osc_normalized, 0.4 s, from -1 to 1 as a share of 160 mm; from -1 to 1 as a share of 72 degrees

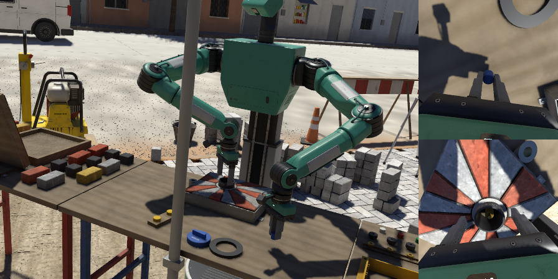R 386 13 90, 0 0 -100, -66 -75 0, 91. L 644 316 54, 1 1 -100, -58 -81 -1, 21. Base. Camera 1891 610 748, -87 -39 -30, -44 89 9

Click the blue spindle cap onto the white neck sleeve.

[0.436, -0.319, 0.126, -0.001, -0.001, -0.094, -0.65, -0.183, -0.201, 0.262, 0.000, 0.000, 0.000, 0.78, 0.000, 0.000, 0.000]
